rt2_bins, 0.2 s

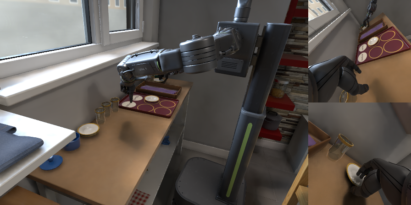R 571 -302 25, 33 -6 -94, 93 -17 34, 30, tips 13 17 105, 18 60 106, 4 60 105, -10 61 102, -23 62 92. L 420 379 152, 0 -1 -100, -62 79 0, 21, tips 13 -16 105, 13 -63 106, 5 -37 63, -8 -34 55, -18 -33 50. Base. Camera -35 1045 514, 40 -81 -43, -88 -47 5

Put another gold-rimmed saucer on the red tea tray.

0 130 128 133 128 130 131 146 128 127 128 128 130 128 128 129 128 128 130 128 128 129 128 128 128 128 128 128 128 188 128 128 128 128 128 128 128 128 128 128 128 128 128 128 128 128 128 128
